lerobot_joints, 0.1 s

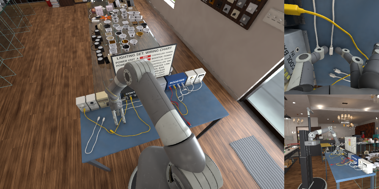R joints -33 67 13 84 -30 34 -157, 510 416 23, 1 5 -100, -91 -41 -3, 21, tips 0 -23 176, 30 125 156, 0 21 177, -30 125 156. Torso joints 929. Base. Head 5 54. Camera 12 163 968, 59 5 -81, 9 -100 0
{"j1.pos": -32.6, "j2.pos": 66.5, "j3.pos": 13.2, "j4.pos": 84.1, "j5.pos": -29.7, "j6.pos": 34.0, "j7.pos": -156.7, "grip.pos": 14, "thumb_x.pos": 0.0, "thumb_y.pos": -23.4, "thumb_z.pos": 175.6, "index_x.pos": 30.3, "index_y.pos": 125.0, "index_z.pos": 156.5, "middle_x.pos": 0.0, "middle_y.pos": 20.9, "middle_z.pos": 177.2, "ring_x.pos": -30.3, "ring_y.pos": 125.1, "ring_z.pos": 156.4, "t1.pos": 928.7, "forward.pos": 0.0, "left.pos": 0.0, "turn_left.pos": 0.0, "pan.pos": 5.1, "tilt.pos": 54.0}

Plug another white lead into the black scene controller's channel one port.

{"j1.pos": -32.7, "j2.pos": 66.7, "j3.pos": 13.1, "j4.pos": 84.0, "j5.pos": -29.7, "j6.pos": 33.7, "j7.pos": -156.6, "grip.pos": 10, "thumb_x.pos": 0.0, "thumb_y.pos": -19.4, "thumb_z.pos": 175.6, "index_x.pos": 30.3, "index_y.pos": 125.1, "index_z.pos": 156.4, "middle_x.pos": 0.0, "middle_y.pos": 18.8, "middle_z.pos": 178.2, "ring_x.pos": -30.3, "ring_y.pos": 125.0, "ring_z.pos": 156.5, "t1.pos": 928.6, "forward.pos": 0.0, "left.pos": 0.0, "turn_left.pos": 0.0, "pan.pos": 5.1, "tilt.pos": 54.0}
